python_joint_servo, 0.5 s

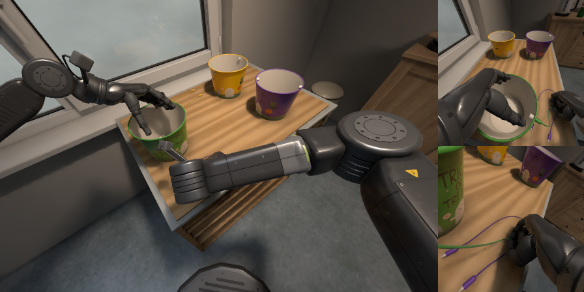R joints 104 -1 -100 105 52 -103 144, 472 92 7, 13 20 -97, 83 -55 0, 0, tips 17 38 106, 19 54 109, 7 45 63, -10 42 56, -22 42 51. L joints 95 71 -65 105 105 -58 28, 547 244 161, -14 -55 -82, -97 23 0, 96, tips 15 13 123, 21 -105 125, 4 -107 125, -13 -107 121, -28 -105 102. Torso joints 105. Base. Head 9 34. Camera 229 16 460, 61 12 -78, 14 -99 -4
right.servo_j([1.821, -0.025, -1.744, 1.840, 0.903, -1.794, 2.521])
right.gripper.move(0.000)
right.move_thumb(0.017, 0.038, 0.106)
right.move_index(0.019, 0.054, 0.109)
right.move_middle(0.007, 0.045, 0.063)
right.move_ring(-0.010, 0.042, 0.056)
right.move_little(-0.022, 0.042, 0.051)
left.servo_j([1.651, 1.245, -1.129, 1.832, 1.840, -1.005, 0.494])
left.gripper.move(0.096)
left.move_thumb(0.015, 0.013, 0.123)
left.move_index(0.021, -0.105, 0.125)
left.move_middle(0.004, -0.107, 0.125)
left.move_ring(-0.013, -0.107, 0.121)
left.move_little(-0.028, -0.105, 0.102)
torso.move(0.105)
base.move(0.000, 0.000, 0.000)
head.move(0.149, 0.601)

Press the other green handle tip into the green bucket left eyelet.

right.servo_j([1.820, -0.025, -1.745, 1.838, 0.902, -1.792, 2.520])
right.move_thumb(0.021, 0.061, 0.089)
right.move_index(0.025, 0.031, 0.090)
right.move_little(-0.021, 0.041, 0.052)
left.servo_j([1.695, 1.255, -1.178, 2.153, 1.116, -1.114, 1.577])
left.move_index(0.021, -0.107, 0.124)
